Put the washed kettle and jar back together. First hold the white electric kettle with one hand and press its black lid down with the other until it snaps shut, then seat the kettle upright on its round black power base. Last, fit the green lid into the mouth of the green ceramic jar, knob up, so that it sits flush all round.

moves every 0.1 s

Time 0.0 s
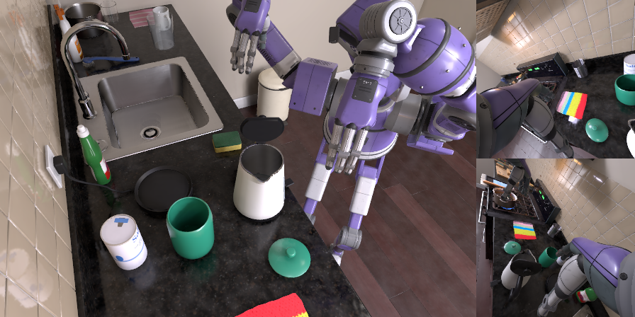C548 R512615438500600500461500408096t515488623i521606624m504606625r487607622e508621509 L550618365500600500539500592096t515512623i521394624m504394625r487393622e622611387

hold
R500498500 L500497501
R500492501e499493500 L500491501e500492502
R501484502e499485501 L501483502e501484503
R501477502499500500500e500479502 L501476502499500500500e501478505
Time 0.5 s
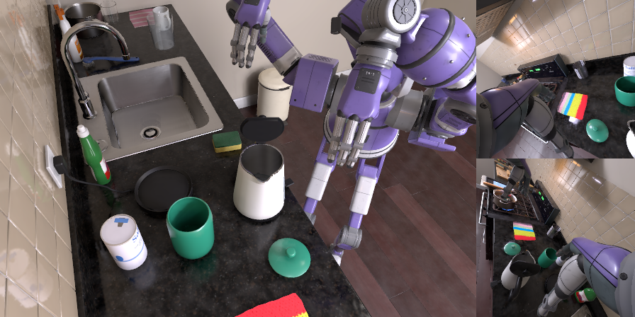C548 R512610438500600500461500408096t515488623i521606624m504606625r487607622e508618509 L550612366500600500539500592096t515512623i521394624m504394625r487393622e622608388

R501473501e503475501 L501472501e499476508
R500473501e503474501 L500472501e499476508
R500475501e503475503 L500475501e500476507
R500478501500500501500e502477504 L500478500499500501500e501477505
R501479501e501478504 L500479500e501479505
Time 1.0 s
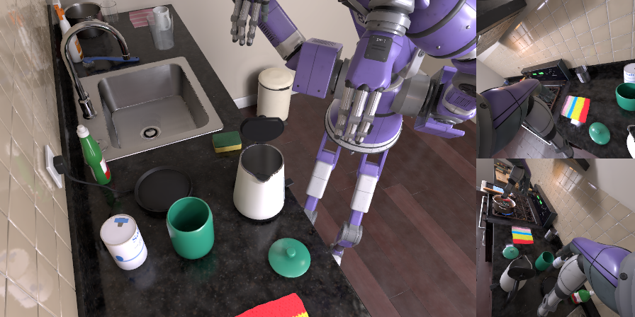C548 R512596439499600499461499408096t515488623i521606624m504606625r487607622e509605510 L550599367499600498539502592096t515512623i521394624m504394625r487393622e621595392

R501480501499500500500e501478504 L501480500e501479505
R500480500e501478505 L500479501e500479506
R499481500500500500500e501477504 L500481500e500480506
R499482499e502476505 L499482499e500480506
R499485497e501477505 L499487497501500500500e501482504
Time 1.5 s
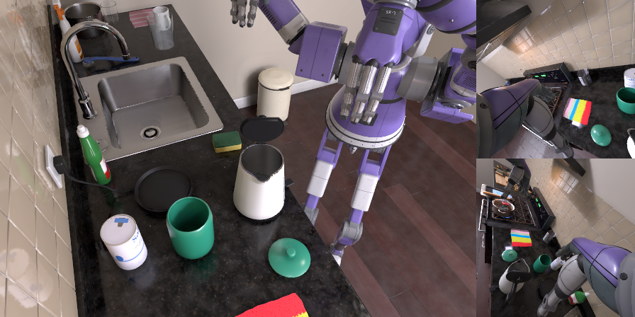C548 R512586439499600499461499408096t515488623i521606624m504606625r487607622e510593513 L550588367499600498539502592096t515512623i521394624m504394625r487393622e622584395

R499491496501500500500e499481505 L499493497501500499500e502485502
R498498496501500499500 L498501496501500499500
R498502497
hold
hold
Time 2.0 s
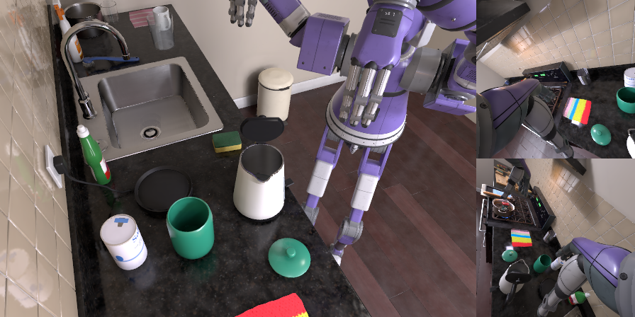C548 R511585437500600500461500408096t515488623i521606624m504606625r487607622e510588513 L549588365500600500539500592096t515512623i521394624m504394625r487393622e622581395

R502498502
hold
R499500499
R497503498500502500500
R496506496500504499500
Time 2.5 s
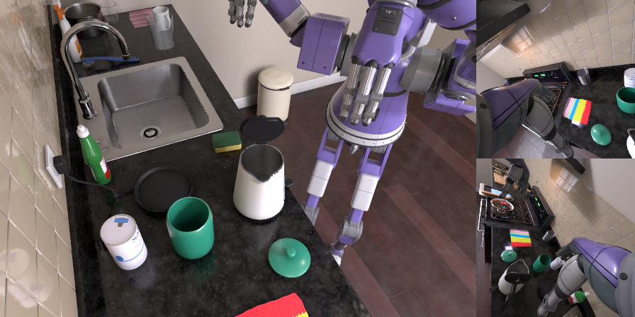C548 R511586437500600500460500408096t515488623i521606624m504606625r487607622e510588513 L549588365500600500539500592096t515512623i521394624m504394625r487393622e622581395

R494508494500505498500e500500501
R491512492500506497500e500500502
R489516491500508497500e499502503
R487520489499510496500e499503502
R485524488499511496500e499504502
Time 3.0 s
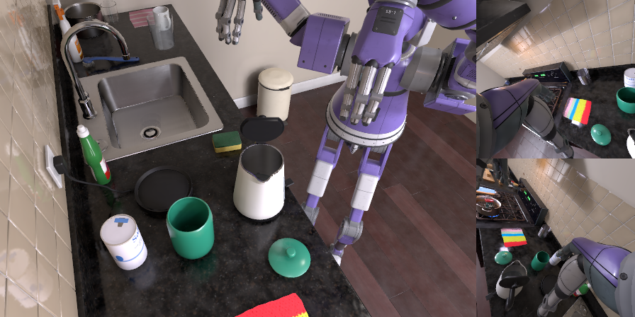C548 R505595432507600499447503415096t515488623i521606624m504606625r487607622e509589514 L550588365500600500539500592096t515512623i521394624m504394625r487393622e622581395

R483528488499512495500e498504503
R482532488499512495500e498504503
R482537488499513494500e498505503
R482541489499514493500e498506503
R483544492499514493500e498506504
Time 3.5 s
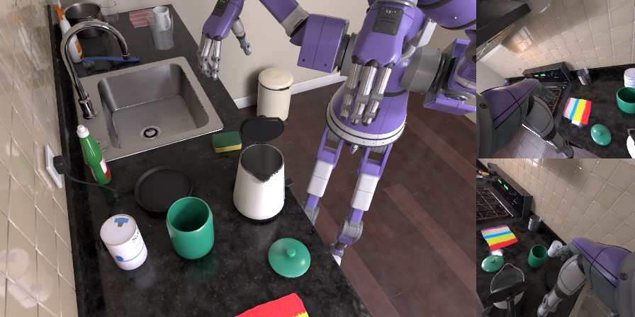C548 R496614426517598495429509430096t515488623i521606624m504606625r487607622e508591516 L550588365500600500539500592096t515512623i521394624m504394625r487393622e622581395

R485549494499514493500e497507505
R487554496499515491500e497508505
R490556498498515490500e498508506
R494558500498514490500e498508507
R497557503497512490500e499508507
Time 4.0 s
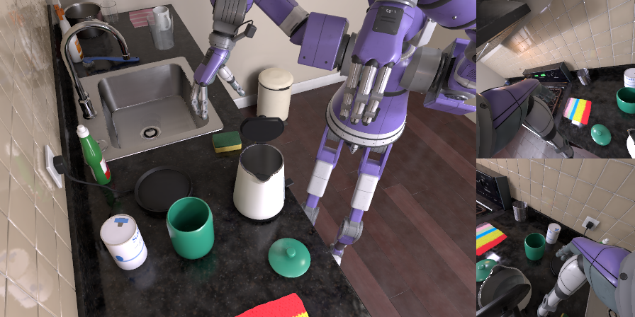C548 R491643424532594485416521450096t515488623i521606624m504606625r487607622e507596518 L550588366500600500539500592096t515512623i521394624m504394625r487393622e622581395

R499555505495510490500e500509508
R499550506494509490500e501509509
R498544506492507491500e501509510
R497539507490504494500e502509511
R497534508489503496500
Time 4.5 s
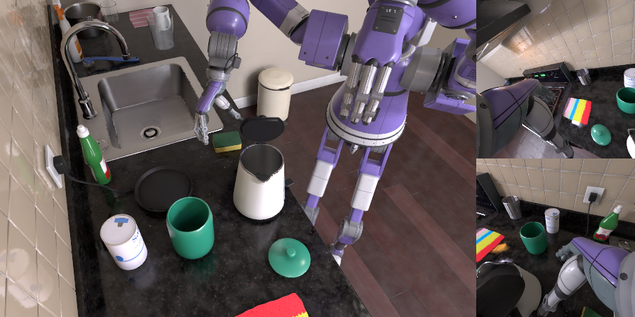C548 R491668426543584467414527457096t515488623i521606624m504606625r487607622e507601524 L550588366500600500539500592096t515512623i521394624m504394625r487393622e622580395

R497531509488502496500
R498528510487502497500
R500526511486502497500e506511513
R503525512485502497500e506513514
R506522513486502498500e505512513
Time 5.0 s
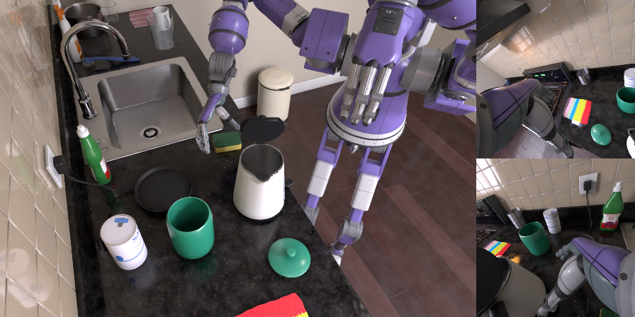C548 R491681431546570446414521454096t515488623i521606624m504606625r487607622e510606530 L550588365500600500539500592096t515512623i521394624m504394625r487393622e622581395

R509518514486503497500e506511513
R512515514486503497500e506511512
R513514514486503497500e506512511
R514511513485504497500e506512511
R516508513486504497500e506511510
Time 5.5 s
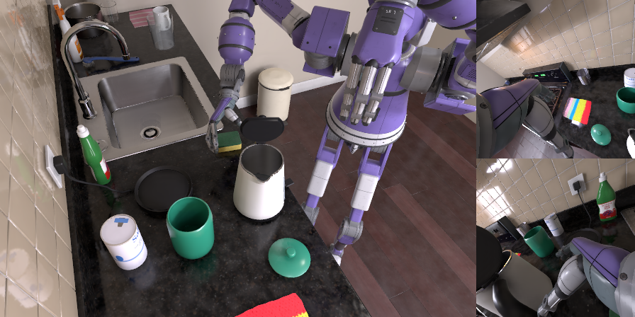C548 R498688437545551426412512455096t515488623i521606624m504606625r487607622e513613537 L550588365500600500539500592096t515512623i521394624m504394625r487393622e622581395

R517505513486505497500e506510509
R517503513487505497500e506510509
R516501512488504498500e506510508
R516500512488504498500e506509507
R515499511489505497500e505509506
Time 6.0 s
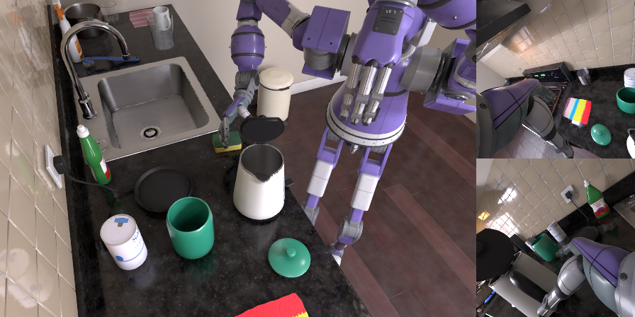C548 R507688444539530413408506460096t515488623i521606624m504606625r487607622e516618541 L550588365500600500539500592096t515512623i521394624m504394625r487393622e622581395

R513497510490505497500e505508506
R512496510491505498500
R511496509492504498500
R510496508492504498500
R508497506493503499500
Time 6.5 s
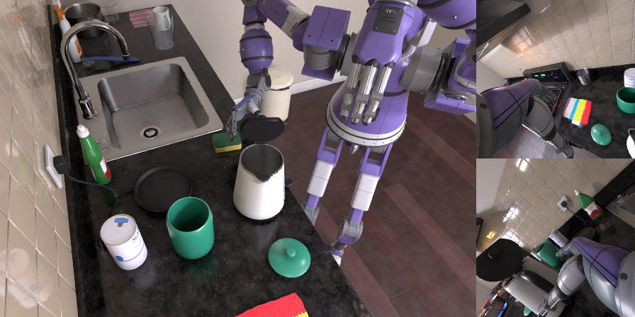C548 R512685448532514406405503468096t515488623i521606624m504606625r487607622e519622544 L550588366500600500539500592096t515512623i521394624m504394625r487393622e622581395

R506497505495503499500
R505498504496502499500
R504498504
R502499502498501500500
hold
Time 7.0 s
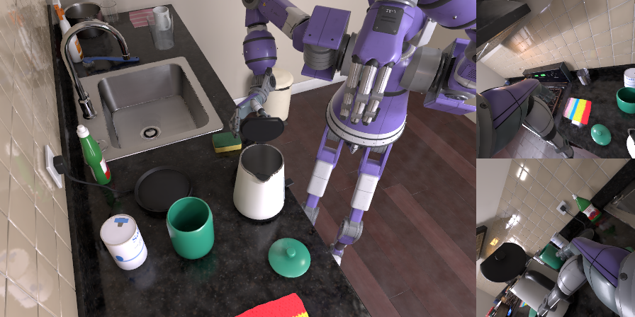C548 R514684450529509405404502471096t515488623i521606624m504606625r487607622e520623545 L550588366500600500539500592096t515512623i521394624m504394625r487393622e622581395

R500500500
hold
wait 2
Li501500500r500505501
Lm501500500r500528499
Li502500500m502500500r501560478
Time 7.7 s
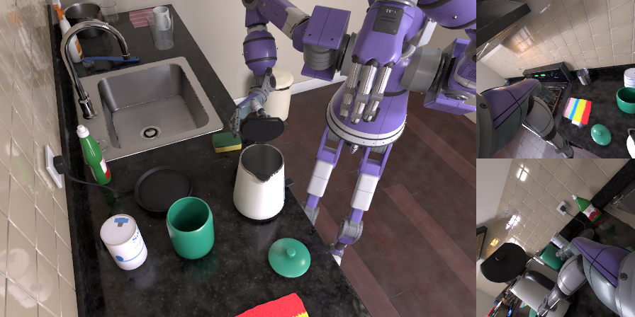C548 R514684450529508405404502471096t515488623i521606624m504606625r487607622e520624545 L550588366500600500539500592096t515512623i522395624m504394625r487412622e622581395

Lr502559452
Lr504534447
Lr502508471
Lr500501491
Lr500499496
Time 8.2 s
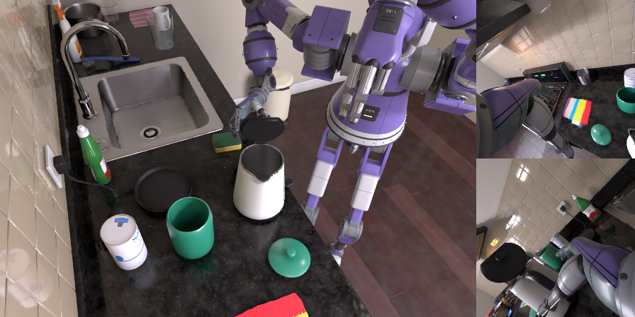C548 R514684450529509405404502471096t515488623i521606624m504606625r487607622e520624545 L550588366500600500539500592096t515512623i523394624m506394625r490461570e622581395

R501501498t500504501i500496501m500496500r500496500 Lr500499496
R503502491498500500500t500510501i500490501m500490500r500490500
R505503485496500499500t500510501i500488501m500488500r500488500e479516486
R505504481495501499500t500512500i500488500m500488500r500488500e460516468
R506506478495501500500t500512500i500489500m500488500r500488500e450517453
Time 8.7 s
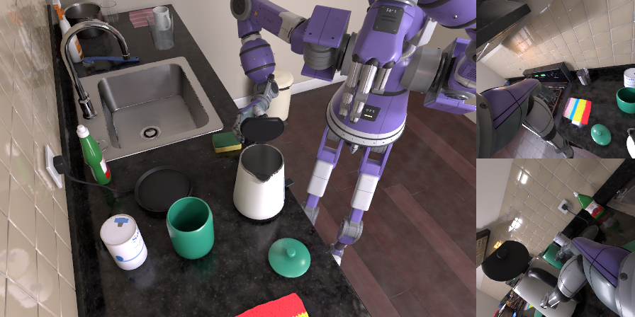C548 R516685443528502404404501472075t515502624i521591626m504592625r488592622e510629539 L550588366500600500539500592096t515512623i523394624m506394625r490460566e622581395

R507507477494501500500t500512500i500489500m500488500r500488500e454523448
R507507477494501500500t500505500i500498500m500499500r500494500e463526449
R507506478494501500500t501517499i500491500m500496500r500495500e471525450
R507505479495501499500t500502500i500497500m500496500
R506505481495501499500t500510499i500493499r500498500
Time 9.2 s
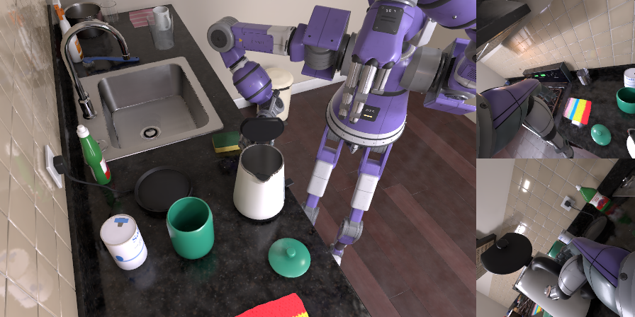C548 R519688431527492404404499473050t516516624i521580626m504582625r488582622e491641513 L550588366500600500539500592096t515512623i523394624m506394625r490460566e622581395

R504504485496501500500t499495500i500501500
R502502493e497508488
hold
Rt500498500
hold
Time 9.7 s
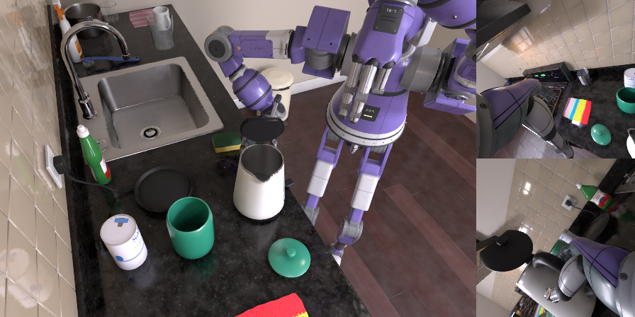C548 R520689429526490404403498474053t515513624i521580626m504581625r488581622e489645505 L550588366500600500539500592096t515512623i523394624m506394625r490460566e622581395

Ri500488500m500488500r500488500
Ri502492501m499491502r498489501
Ri501482496m500483494r499483496
Ri501482495m501483493r500483495
Ri499483495m501483493r502484494
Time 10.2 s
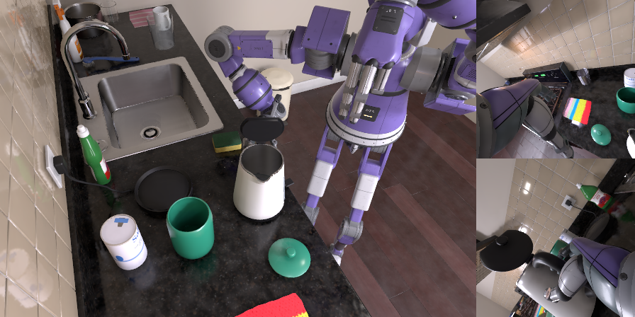C548 R520689429526490404403498474031t515513624i522558622m504559620r487560618e489645505 L550588366500600500539500592096t515512623i523394624m506394625r490460566e622581395

Ri499484493m501485491r502485492
Ri498484491m500486490r502485491
Ri498485490m500487489r502486491
Ri498486489m500488488r502488490
Ri499487489m499489488r502488489
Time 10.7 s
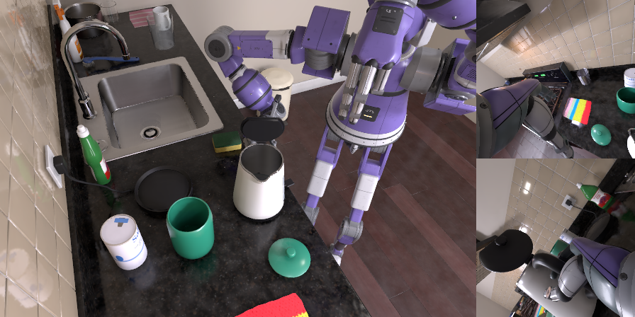C548 R520689428526490404404498474010t515513624i520538610m505538604r490538604e489645505 L549588365500600500539500592096t515512623i523394624m506394625r490460566e622581395

Ri500488488m501490487r501489488
Ri500489488m501492487r501491487
Ri499490487m502492486r501492487
Ri497493489m502493486r501493487
Ri497496492m502494486r501494486
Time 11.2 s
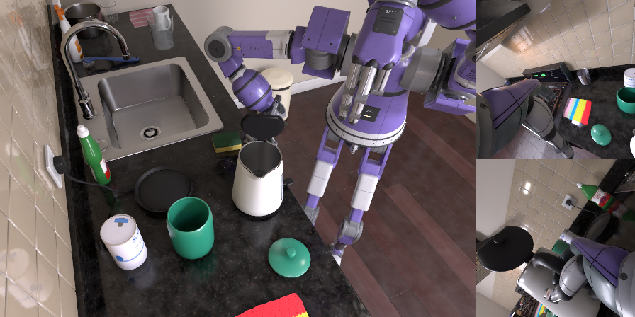C548 R520689428526490404404498474000t515513624i518524594m507526587r492524584e489645505 L549588365500600500539500592096t515512623i523394624m506394625r490460566e622581395

Rm500495486r501495486
R501500501m498498488r501497487 L499502504500500501500t500495501i501508501m500505500
R501499498499501500500i498498497m498500493r501499491 L498507510501500503500t500490501i501514501m500511500
R502497495498501500500i498499497 L495514518501500506500t500489501i500514501m500512500
R503497493497501500500m499500496r500500497 L493521526501500508500t500487500i500511500m500512500
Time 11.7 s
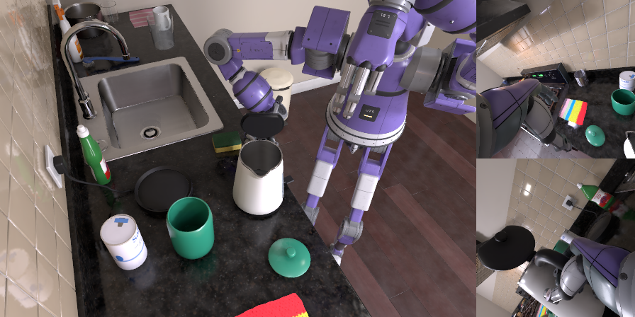C548 R521688427525488404403497475000t515513624i515522589m505524574r493521569e488647503 L548592371494600500539502592079t515502624i524409626m506405625r490460566e625582393

R503497492497501500500m499499495r500500498e499507493 L491527532502501510500t500488500i500511500m500512500
R502497492497501500500 L489532537503501512500t500488500i500511500m500512500
R502497492498501500500 L488533539503501512500t500487500i500511500m500512500
R502497491498501501500 L488534540503501512500t500490500i500505500m501506500
R502497493498501500500 L489533539503501512500t500497500i500504500m501505500
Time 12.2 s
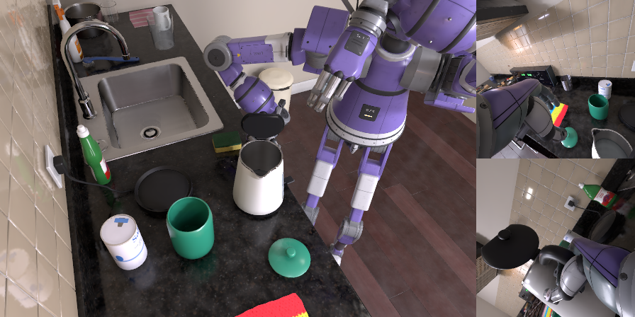C548 R522686423524484404403495477000t515512624i515522588m504524571r493521567e488650499 L541609391473596505539507592046t515484624i524423626m506421625r490460566e631587385

R502498495498500500500 L489533538503500512500t500498500m500504500
L489534538503500512500t500494499i500505499m500504499r500500499
L488534538503501512500t500499500i500500499m500502500r500501500
L487533535502501511500t500499500i500499500r500501500
L487532528502501509500r500500501
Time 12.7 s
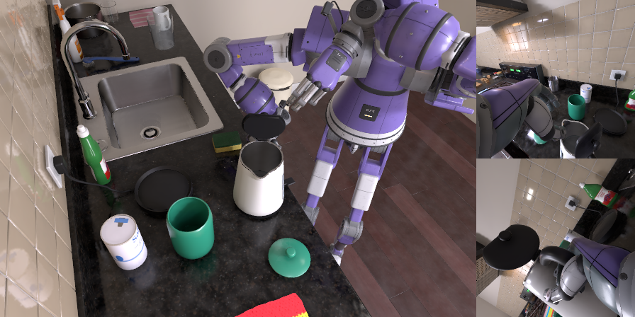C548 R522686422524483404403495477000t515512624i515522588m504524571r493521567e488651498 L535626411453588509538511592041t515481624i524425625m507425625r490460566e627592383

L487528519502500506500
L489524510
L492515504
L496507501
hold
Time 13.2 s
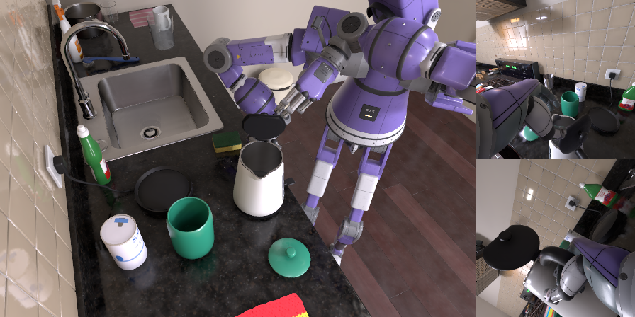C548 R522686422524483404403495477000t515512624i515522588m504524571r493521567e488651498 L530635415450586510538511592041t515481624i524425625m507425625r490460567e620596383

hold
hold
Ri503505501m501506501r499505501
Ri503506502m501507502r499506502
Ri503506501m501507502r499506502
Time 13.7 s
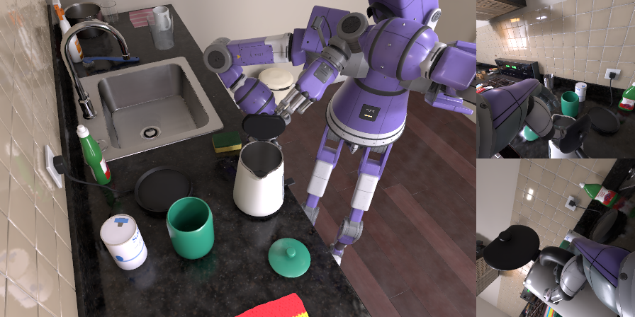C548 R522686422524483404403495477001t515512624i518527589m505529572r492526568e488651498 L530635415450586510538511592041t515481624i524425625m507425625r490460567e620596383

Ri501503498m500505499r499505499
Ri501502496m500504497r499504497
Ri500501496m500504497r499503496
Ri500501495m500504496r500503496
Ri500501495m500504496r500503496
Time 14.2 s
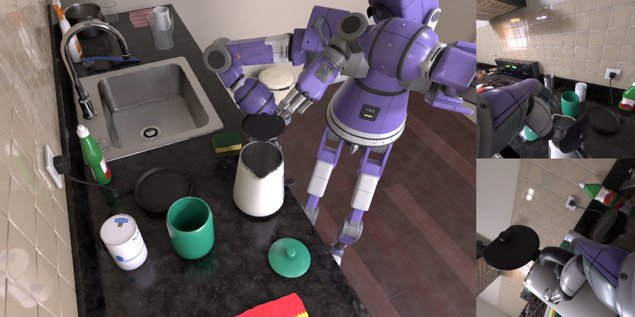C548 R522686422524483404403495477005t515512624i519530583m505536568r491532564e488651497 L530635415450586510538511592041t515481624i524425625m507425625r490460567e620596383

Ri500501495m500504496r500504497
Ri501502495m500504496r499504497
Rr499504497
Ri501502496m500503496r499504497
Ri500502495m500503495r500503496 L499501501500501500500
Ri500502496r500503496 L497507503
Ri500503496m501503495r500503495 L494514504500502500500
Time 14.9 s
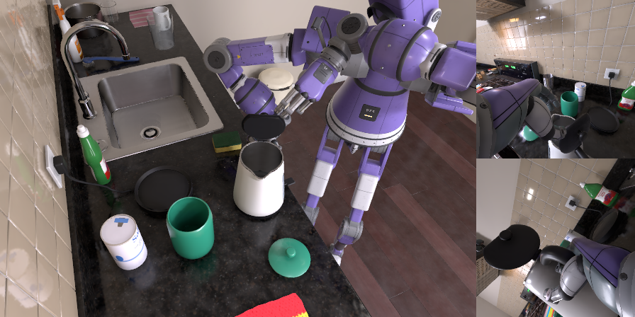C548 R522686421524483404403495477009t515513624i519534573m505540565r490537561e488651497 L530636416450586511539511592041t515481624i524425625m507425625r490460567e619596383

L492520506500503500500
L491523506500504500500
L491522503502504500500
L492520498505503500500
L495515490509501500500
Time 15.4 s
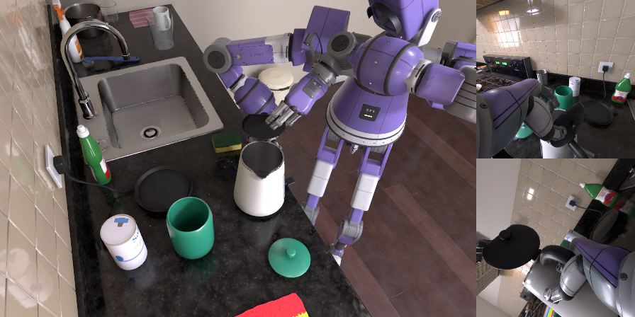C548 R522686422524483404403495477010t515513624i520536571m506540564r490537560e488651497 L526647417451586516544508589041t515481624i524425625m507425625r490460567e616603381

L497509484511500500500
L498507482512500499500
L499507483513500499500
L499508484513500499500
L499510485513500499500
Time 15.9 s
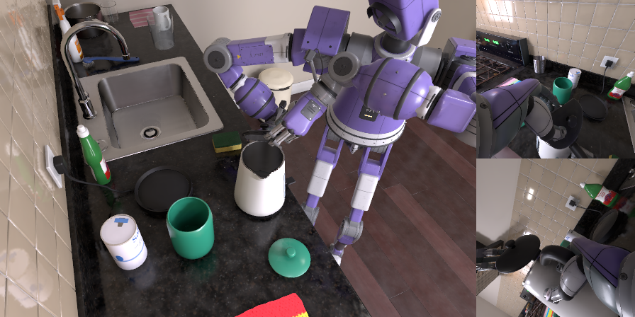C548 R522686422524483404403495477010t515513624i520536570m506540564r490537560e488651497 L525651410453581535544487589042t515481624i524424625m507425625r490460567e622613374

L498511485513500499500
L498512486512500499500
L499512487512500499500
L499513488511500500500
L500511486510500500500
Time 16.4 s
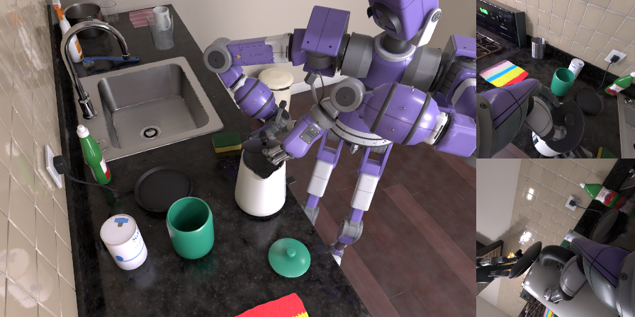C548 R522686422524483404403495477010t515513624i520536570m506540564r490537560e488651497 L524657403454572552544467584042t515481624i524424625m507425625r490460567e627623370

L501508484509500499500
L504500480506500499500
L506493479
L506491481
L505492485
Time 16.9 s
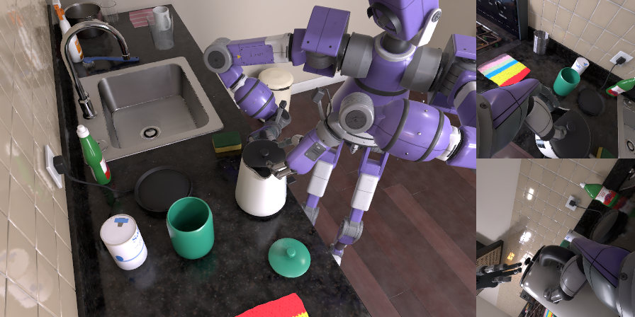C548 R522686422524483404403495477010t515513624i520536570m506540564r490537560e488651497 L526657393455567559544459580042t515481624i524424625m507425625r490460567e632626368

L503495491
hold
hold
hold
hold
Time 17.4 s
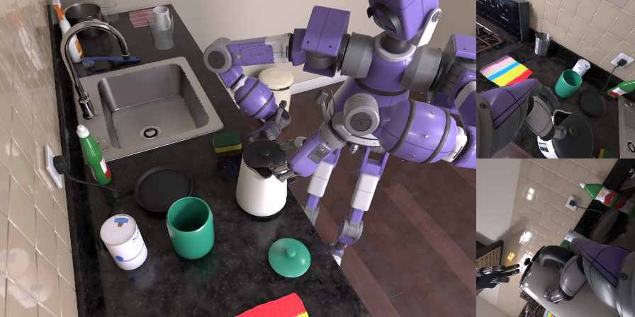C548 R522686422524483404403495477010t515513624i520536570m506540564r490537560e488651497 L527655391455567559544459580042t515481624i524424625m507425625r490460567e633626368

hold
L499500501
hold
hold
hold
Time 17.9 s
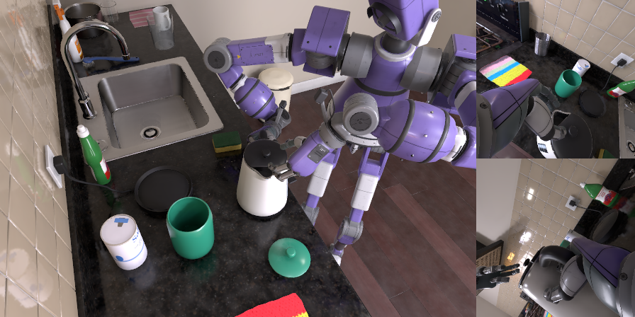C548 R522686422524483404403495477010t515513624i520536570m506540564r490537560e488651497 L527655391455567559544459580042t515481624i524424625m507425625r490460567e633626368

L499500503497500499500t500495500i500505500m500505500
L498499507494500497500
L496498511490500495500i500505500m500505500
L495497515486500494500t500496500i500505500m500505500
L495497517484499493500i500505500m500505500
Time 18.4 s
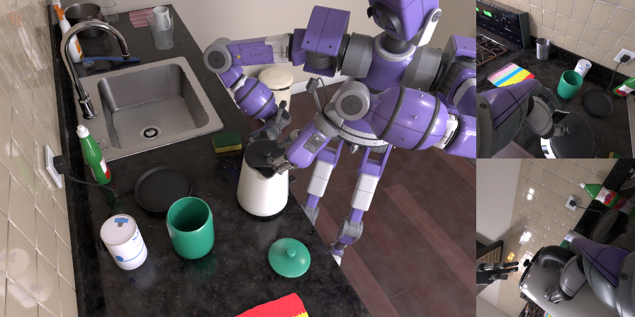C548 R522686422524483404403495477010t515513624i520536571m506540564r490537560e488651497 L526655395459577549541468585030t515476624i524431625m507431625r490460567e628620370

L495497517484499492500t500496500i500505500m500505500
L495498517484500492500t500496500i500505500m500505500
L494499516485500492500t500496500i500505500m500505500
L494503514487500493500t500496500i500506500m500505500
L493508511489501494500t500496500i500506500m500505500
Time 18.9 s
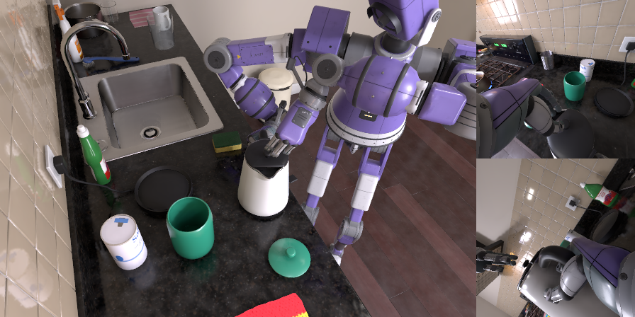C548 R522686422524483404403495477010t515513624i520536571m506540564r490537560e488651497 L523655402471592524538488592017t515471624i524439626m507439625r490460567e615608379

L492511508491501494500t500496500i500506500m500505500
L492512506493501495500t499496500i500506500m500506500
L494512504496501496500t499496500i500506500m500506500
L497511503497500498500t500495500i500506500m500506500
Ri500503496m499500499r500501498 L499510501t500495500
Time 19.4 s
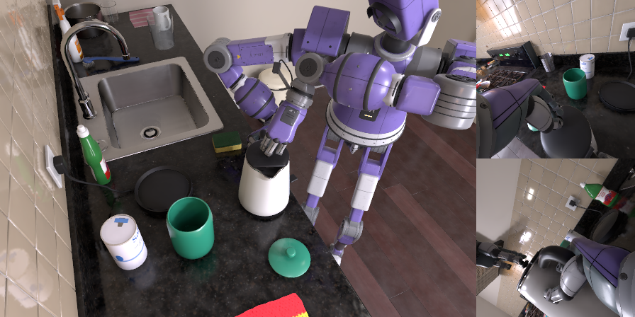C548 R522686422524483404403495477011t515512624i520536571m506540564r490537560e488651497 L521661405478597513538496592001t515464624i524448626m506448625r490460567e607608385

Rm499501499r500502497 L500510501t500495500
Ri501503496m498501498r500503496 L500512502501501499500t500495500m500499501
Ri501503496 L501513502t500497500
Rm500501497 L501513502t501492497i499503498m500501500r500500498e498510497
Ri501502496m501501497r501503495 Lt501487495i498506497m499504499r500500497
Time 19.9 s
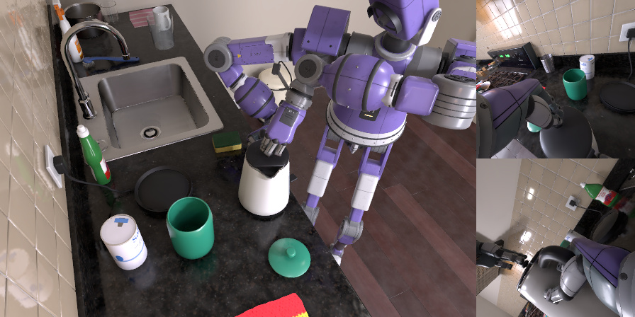C548 R522686422524483404403494476013t515512624i520539567m504540564r490537560e488650498 L520662405478597513539497592000t516460625i524450625m506452623r490460566e607609385

Lt501482492i497508496m499506498r500500497
L500513500t501483493i498507497r500500497
L500511499t501484494i498506498m500503499
Ri500503496m501500500r499501499 L502505496t500493497i500499500m501495502r500500499
Ri499503496r499502498 L506495494t499512501i501486501m501480504r500500502
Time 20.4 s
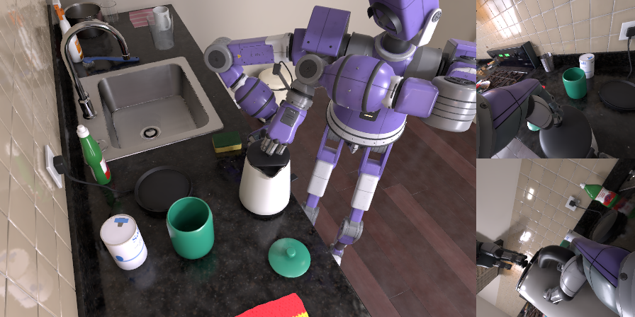C548 R523686422524484404403494477013t515511624i521539567m505540564r491537560e488651498 L521662405479597514539496592000t517457623i524449626m506455621r490460562e607609384

Rr498503497 L513481490t498524501i500479500m501475503r500500504
R499498499498500499500i499503495m501500499r499503496 L521470487499499500500t498524502i501482501
R500492501496500500500i500502495m500500498r499503495e501500505 L531474483497500498500i499486500m500486501
R501485503493500500500i501502494r500503495e502500508 L539485478495500497500t500506500
R502478506490499501500e502498509 L544495476493500496500i499496499
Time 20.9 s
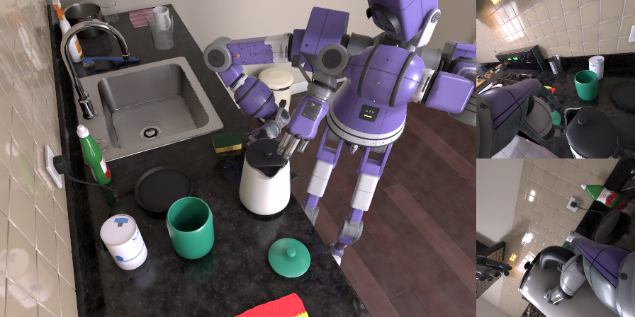C548 R522684422524480405403493477014t515512624i519541567m506540565r489538560e488651500 L534652397481598509539499592040t515481625i524426626m507426625r490460566e620603379

R503473507488499501500i502502495m500500499r502500498e501496508 L545502477493499496500
R504470507487499502500i503500493m500500498r503501498 L547505476494499495500
R502468505487500502500i503499491m500500497r504502497 L545504475495500496500
R492472505489500502500i504499491r503503496 L546504473495500496500
R480477505490500501500m500500496r501503495 L544502474496500497500
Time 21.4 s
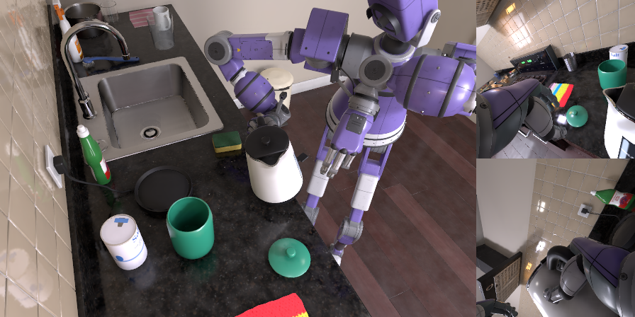C548 R522669426526465410404485478012t515513624i521540568m505540564r492537560e489647505 L558653383487599498538507592042t515481624i523424625m507425626r490460566e642602373

R468485505493501501500i502500491r498503495 L545501473496500497500
R461492504 L544502474497500498500
R457496503498502499500 L544501472498499498500e551508502
R458497502i497504497m501500500r498500499 L543500472498499498500e550508506
R459496502498502499500i497504497r498500498 L544500472498500498500e550511509
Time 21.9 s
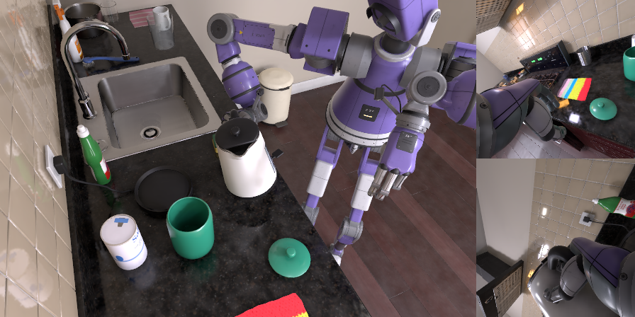C548 R502666428526461412404483480011t515513624i522538567m505540564r491538560e492636514 L581653367490599492538511592042t515481624i523424625m507425626r490460566e669606372

R459496503498503499500i497504498m502500500r497500497 L545501472498500498500e549515512
R459495503i497504497m502500499r498501497 L544500472497500499500e546516515
R458496502498502499500i497503496m502500497r500501496 L543500473497500499500
R457495502498502499500i498502495m501500495r502501495 L541500474498499498500
R459495502498502500500 L537501477498499498500
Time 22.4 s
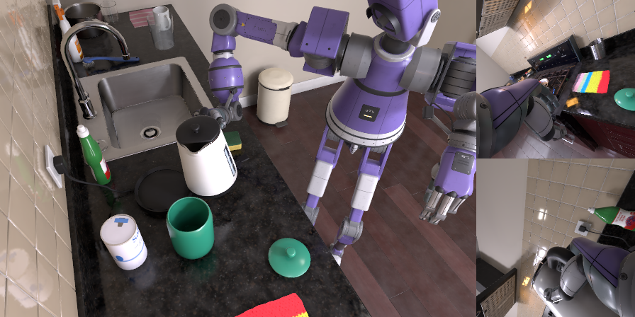C548 R479665430523461411403483482011t515513624i519538569m506540566r488537559e494632518 L604654352493599488538514591042t515481624i523424625m507425626r490460566e694615380

R458495502498502500500 L529500482
R459496503498503500500i503502496m498501498r503502499 L520500488
R463500503i504502496m497501497r503503499 L509500494
R466503502i504502495m497502496r503504499
R472506501r502504497 L501500500
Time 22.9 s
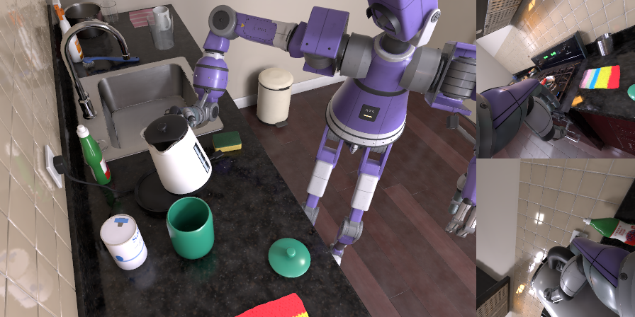C548 R458666432521461410403483484011t515513624i522538569m504541565r491538561e493634516 L613654346494599487538514591042t515481624i523424625m507425626r490460566e701619385

R478506501i501501493m501501495r500503496
R482506501i498501492m503501494r499502494
R486505500
R492502500
Ri498503497m501500499r498500497
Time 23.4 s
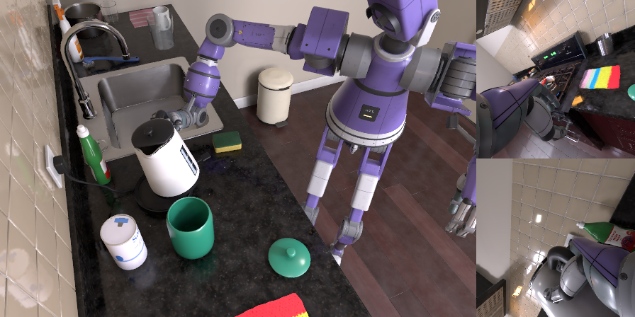C548 R449670433521461410403483485011t515513624i521537568m505540565r491538560e491638511 L613654346494599487538514591042t515481624i523424625m507425626r490460566e701619385

Ri498504497m501501499r496500496
Ri497504497r496500495
Rm502502497r497500494
R501497499497501500500m502501495r500501494
Ri499502495m501502494r503502494 L502500500
